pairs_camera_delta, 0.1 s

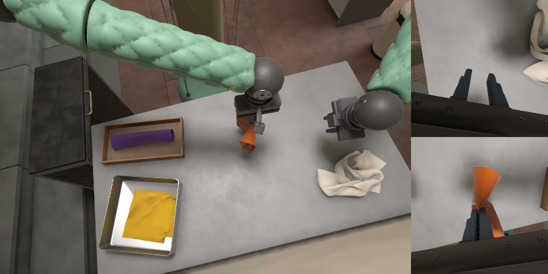R 144 -53 677, 10 35 93, -98 18 4, 3. L 386 -41 700, 4 8 100, 14 99 -9, 30. Base. Camera 830, -10 -35 -93

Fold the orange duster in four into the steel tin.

R: position x=-19 y=+23 z=-17 rotation rx=+0.3 ry=+0.7 rz=+2.0 grip=+2 | L: position x=+0 y=+0 z=+0 rotation rx=-0.1 ry=+0.0 rz=+0.0 | base forward=+0 left=+0 turn_left=+0.0
